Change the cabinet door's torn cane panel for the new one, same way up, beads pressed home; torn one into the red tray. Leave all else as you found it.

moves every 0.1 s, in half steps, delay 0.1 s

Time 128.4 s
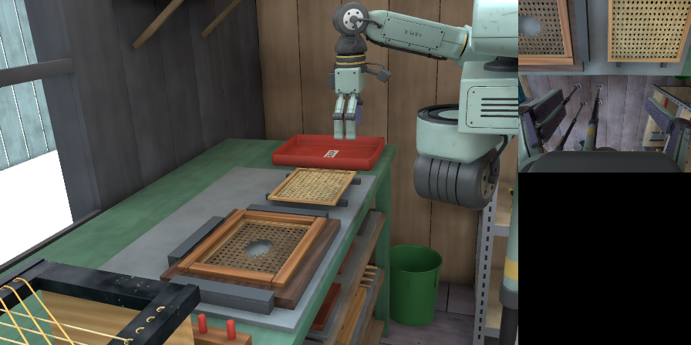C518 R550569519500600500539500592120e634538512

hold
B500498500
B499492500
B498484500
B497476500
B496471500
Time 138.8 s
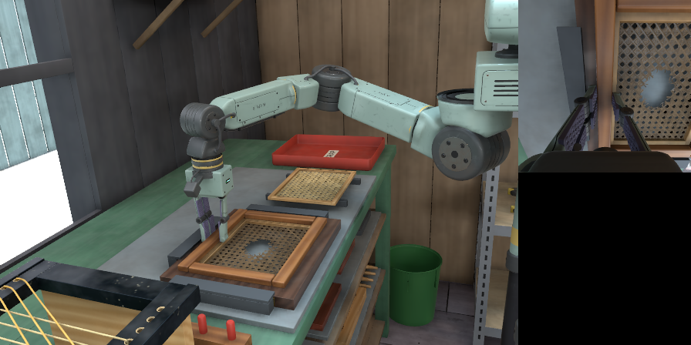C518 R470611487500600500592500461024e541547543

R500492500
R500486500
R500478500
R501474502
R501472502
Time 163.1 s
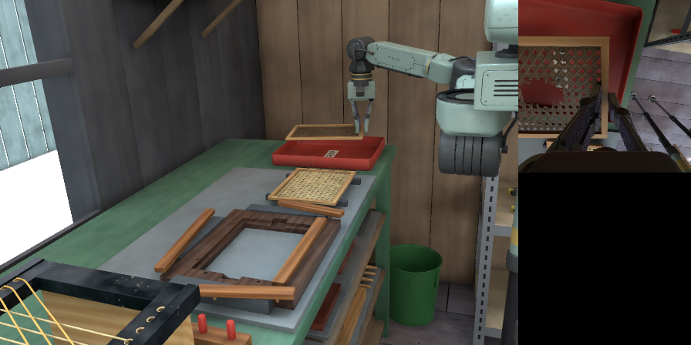C518 R578596632500600500597500474011e633552562

R527556543502500499500
R519564533
R508564516
R502556504
R502544499
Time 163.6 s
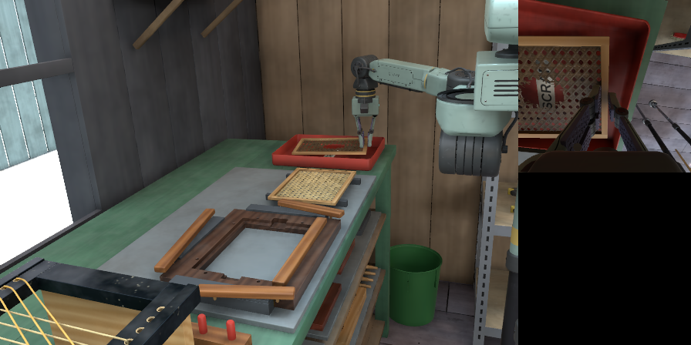C518 R583612640500600500597500474011e631560564

R502532499501500502500
R500524500501500502511
R498512501500500500500
hold
hold
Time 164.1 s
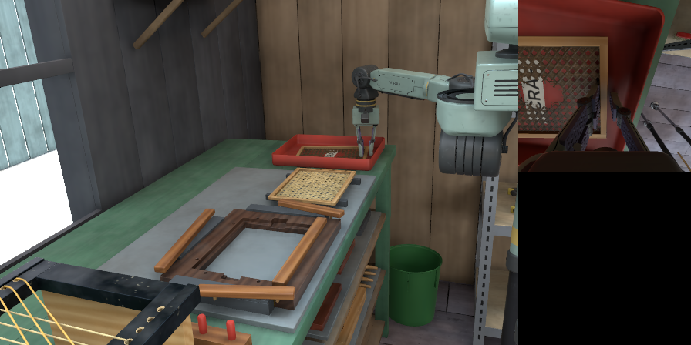C518 R583618640500600500596500474021e633564564

hold
hold
R500490500
R500472500
R500446500
R497430495500498500500
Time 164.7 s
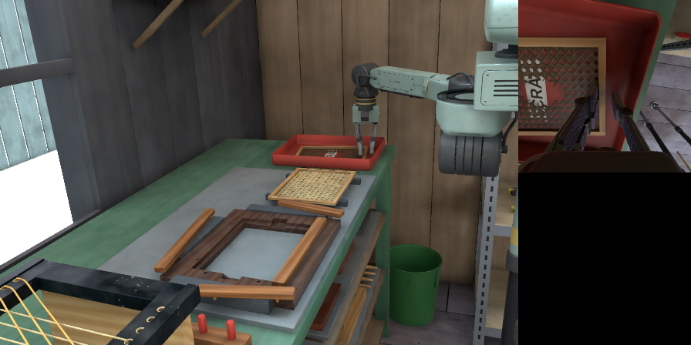C518 R583615640500600500597500474023e632562564

R484434479500484500500
R467450458500466500500
R451470440500452500500
R442482427500442500500
R435488419497436499500
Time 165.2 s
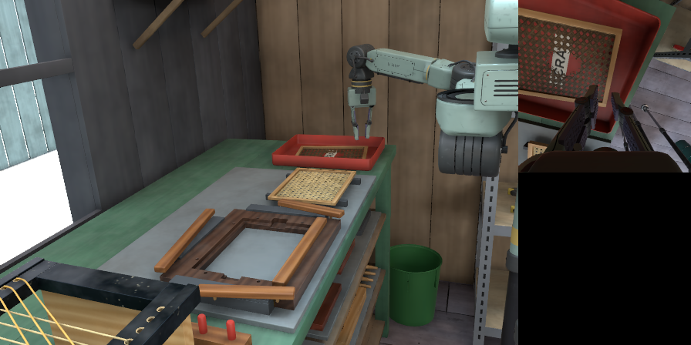C518 R576601632500600501600500496023e634555563

R438490420497436499500
R436490420498436501500
R435490419498434501500
R433490418500434500500
R437492422500438500500
